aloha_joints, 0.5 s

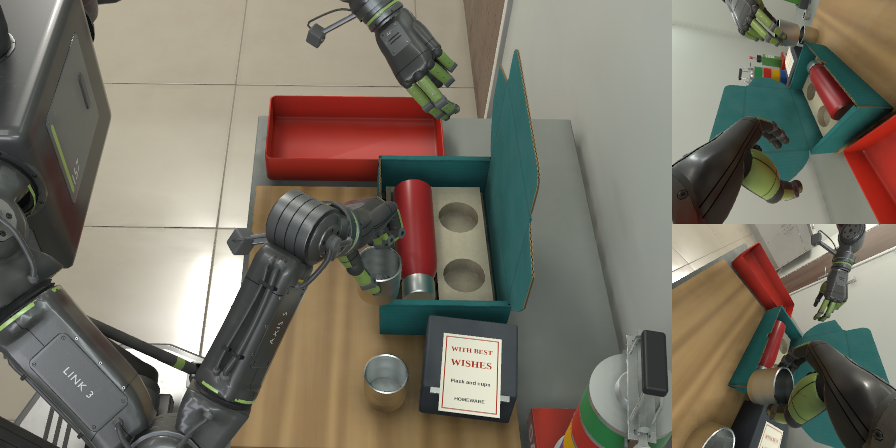R joints 48 34 -35 117 61 -84 -33, 482 -105 172, 42 -8 -90, 17 99 -1, 50, tips 15 12 124, 24 77 126, 6 77 125, -10 42 56, -22 41 51. L joints 82 61 -84 104 83 -31 -49, 580 203 184, 68 4 -74, -16 98 -10, 58, tips 15 -10 125, 24 -83 125, 6 -83 126, -10 -40 66, -21 -39 59. Torso joints 456. Camera 441 -790 1086, -1 63 -77, 100 2 0
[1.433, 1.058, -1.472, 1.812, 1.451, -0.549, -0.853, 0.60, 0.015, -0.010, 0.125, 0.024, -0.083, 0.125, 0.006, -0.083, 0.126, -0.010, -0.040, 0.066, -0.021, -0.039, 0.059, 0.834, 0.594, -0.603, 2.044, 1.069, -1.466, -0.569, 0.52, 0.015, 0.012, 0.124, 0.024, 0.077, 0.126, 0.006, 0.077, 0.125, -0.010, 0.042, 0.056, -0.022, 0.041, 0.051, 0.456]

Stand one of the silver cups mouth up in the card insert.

[1.221, 0.928, -1.099, 1.373, 2.054, -0.938, -1.976, 0.60, 0.015, -0.011, 0.125, 0.024, -0.082, 0.125, 0.006, -0.083, 0.126, -0.010, -0.040, 0.066, -0.022, -0.039, 0.059, 0.970, 0.357, -0.725, 1.754, 1.008, -1.417, -0.655, 0.37, 0.017, 0.040, 0.119, 0.022, 0.061, 0.123, 0.006, 0.065, 0.122, -0.010, 0.043, 0.056, -0.021, 0.041, 0.052, 0.457]
